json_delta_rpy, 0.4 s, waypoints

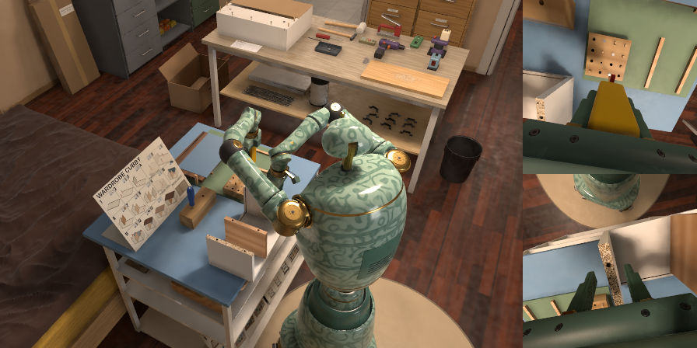R 351 102 194, 1 2 -100, -51 86 1, 44. L 586 89 224, 3 2 -100, 46 -89 0, 42. Base. Camera -724 870 1562, 61 -39 -69, -54 -84 0

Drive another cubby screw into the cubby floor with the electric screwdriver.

{"right": {"position": {"x": 0.0, "y": 0.0, "z": 0.1}}, "left": {"position": {"x": 0.8, "y": -1.6, "z": -10.2}, "grip": 0.01}, "base": {"forward": 0.1, "left": 0.1, "turn_left": 0.0}}
